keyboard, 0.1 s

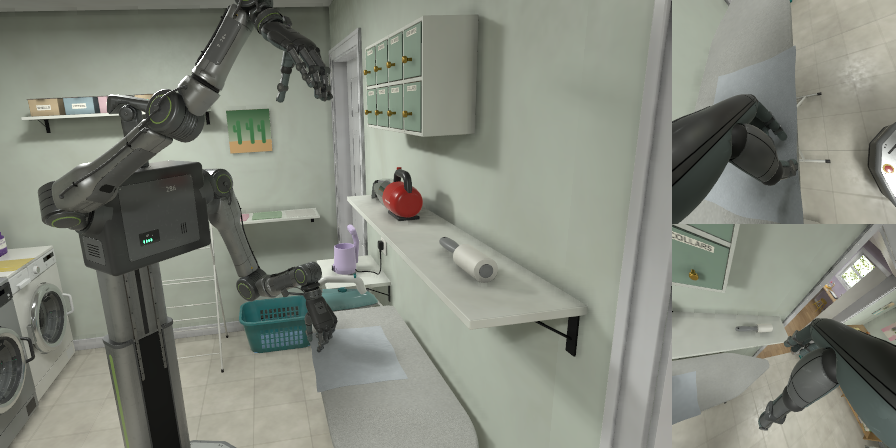R -75 -23 1076, 0 100 0, 81 0 -58, 114, tips 18 -13 147, 25 124 148, 5 125 149, -15 125 145, -33 123 122. L -113 804 1421, -18 95 24, -57 -30 77, 22, tips 18 -29 148, 18 -85 150, 7 -52 88, -12 -48 79, -26 -47 71. Camera 1710, -1 26 97, 100 5 0

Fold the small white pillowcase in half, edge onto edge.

L> index 0 1 0
